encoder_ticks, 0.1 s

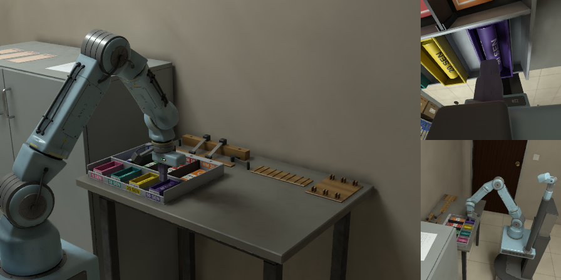R joints 15 32 19 112 -27 45 1, 528 -9 61, 0 0 -100, 0 -100 0, 0. Torso joints 444. Base. Camera -616 -1133 724, 73 60 -32, 63 -78 -1
2221,2409,2260,3318,1742,2563,2060,0,444,0,0,2048

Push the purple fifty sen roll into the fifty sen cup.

2214,2426,2253,3324,1741,2537,2075,0,444,0,0,2048
